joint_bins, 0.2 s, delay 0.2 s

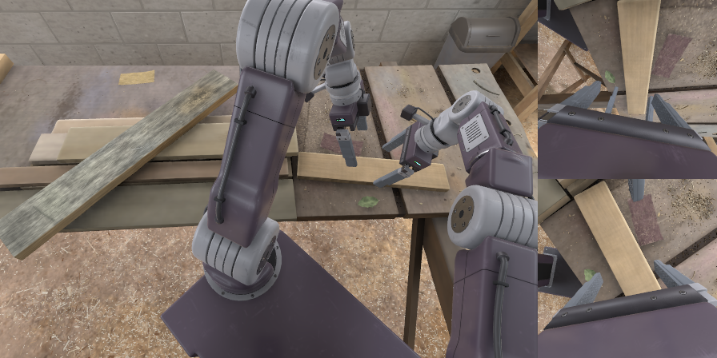R joints -25 71 34 21 72 86, 521 131 64, -8 34 -94, 92 39 6, 110. L joints 18 26 103 30 53 -104, 457 204 151, 16 -37 -91, 92 39 0, 110. Torso joints 563. Camera -9 49 709, 37 36 -86, 70 -71 0

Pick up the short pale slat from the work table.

126 139 117 128 128 130 255 128 128 128 128 128 128 255 128
